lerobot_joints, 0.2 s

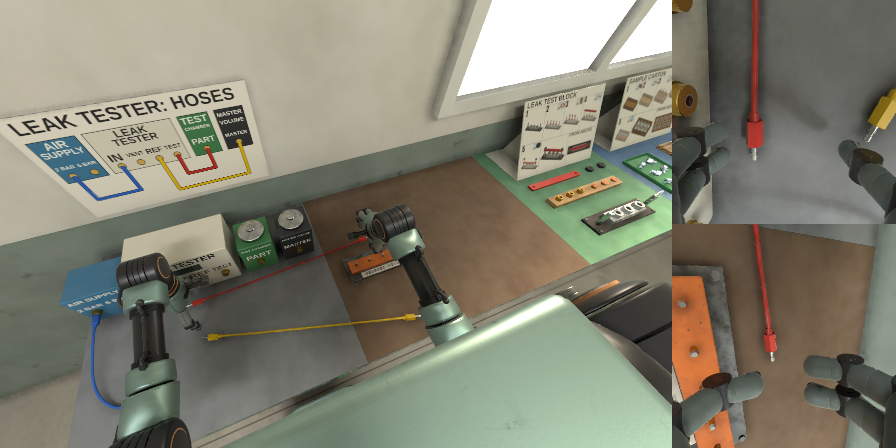R joints -2 8 111 4 -77 3, 524 -285 106, 53 -6 -85, 85 2 53, 28, tips 0 -23 129, 12 22 131, -12 22 131. L joints 13 1 88 1 -98 3, 504 244 40, 6 0 -100, -100 -5 -6, 89, tips 0 54 145, 12 -52 146, -12 -52 147. Torso joints 800. Base. Camera 123 -28 754, 57 -22 -79, -36 -93 0
{"right_j1.pos": -1.8, "right_j2.pos": 8.2, "right_j3.pos": 110.9, "right_j4.pos": 3.8, "right_j5.pos": -77.1, "right_j6.pos": 2.6, "right_grip.pos": 22, "right_thumb_x.pos": 0.0, "right_thumb_y.pos": -23.2, "right_thumb_z.pos": 129.2, "right_index_x.pos": 11.5, "right_index_y.pos": 21.8, "right_index_z.pos": 130.5, "right_middle_x.pos": -11.5, "right_middle_y.pos": 22.0, "right_middle_z.pos": 130.9, "left_j1.pos": 13.2, "left_j2.pos": 1.0, "left_j3.pos": 87.8, "left_j4.pos": 1.1, "left_j5.pos": -97.6, "left_j6.pos": 2.8, "left_grip.pos": 70, "left_thumb_x.pos": 0.0, "left_thumb_y.pos": 53.5, "left_thumb_z.pos": 145.5, "left_index_x.pos": 11.5, "left_index_y.pos": -52.4, "left_index_z.pos": 146.2, "left_middle_x.pos": -11.5, "left_middle_y.pos": -52.3, "left_middle_z.pos": 146.7, "t1.pos": 800.4, "forward.pos": 0.0, "left.pos": 0.0, "turn_left.pos": 0.0}

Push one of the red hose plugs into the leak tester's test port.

{"right_j1.pos": -1.8, "right_j2.pos": 8.2, "right_j3.pos": 110.9, "right_j4.pos": 3.8, "right_j5.pos": -77.1, "right_j6.pos": 2.6, "right_grip.pos": 22, "right_thumb_x.pos": 0.0, "right_thumb_y.pos": -23.4, "right_thumb_z.pos": 129.2, "right_index_x.pos": 11.5, "right_index_y.pos": 21.6, "right_index_z.pos": 130.4, "right_middle_x.pos": -11.5, "right_middle_y.pos": 22.5, "right_middle_z.pos": 130.9, "left_j1.pos": 15.4, "left_j2.pos": 0.9, "left_j3.pos": 82.2, "left_j4.pos": 0.7, "left_j5.pos": -97.2, "left_j6.pos": 2.7, "left_grip.pos": 71, "left_thumb_x.pos": 0.0, "left_thumb_y.pos": 54.5, "left_thumb_z.pos": 145.5, "left_index_x.pos": 11.5, "left_index_y.pos": -52.8, "left_index_z.pos": 146.2, "left_middle_x.pos": -11.5, "left_middle_y.pos": -52.3, "left_middle_z.pos": 146.5, "t1.pos": 800.4, "forward.pos": 0.0, "left.pos": 0.0, "turn_left.pos": 0.0}
